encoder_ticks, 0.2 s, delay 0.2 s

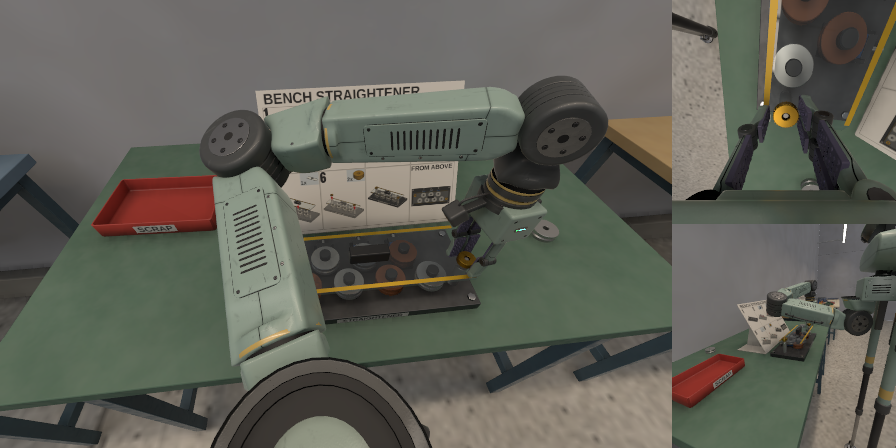R joints -17 101 68 124 68 101 152, 473 -266 105, 0 0 -100, 99 12 0, 34. Torso joints 618. Base. Head -7 49. Camera 234 -9 495, 66 -8 -75, -12 -99 0
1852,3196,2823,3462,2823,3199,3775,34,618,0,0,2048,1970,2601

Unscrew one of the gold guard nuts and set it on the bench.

1835,3244,2847,3462,2802,3153,3493,18,618,0,0,2048,1969,2601
